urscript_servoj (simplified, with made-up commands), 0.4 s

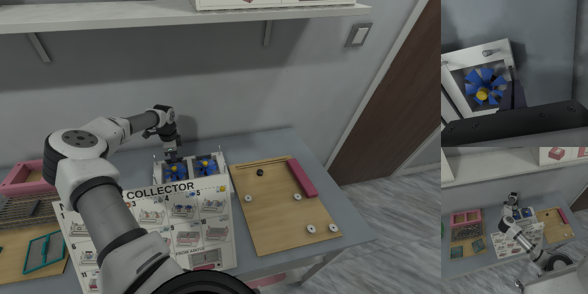R joints -37 101 119 72 69 67 61, 853 57 52, -1 0 -100, 100 1 -1, 3. Torso joints 678. Base. Camera 250 -17 673, 70 -15 -70, -21 -98 0
servoj([-0.6386, 1.7589, 2.0833, 1.2630, 1.2067, 1.1616, 1.0591])
rq_move(249)
set_torso([0.678])
set_base([0.000, 0.000, 0.0000])

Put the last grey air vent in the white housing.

servoj([-0.6294, 1.7348, 2.0937, 1.2436, 1.2167, 1.1491, 1.0633])
rq_move(255)
set_base([0.000, 0.000, 0.0001])
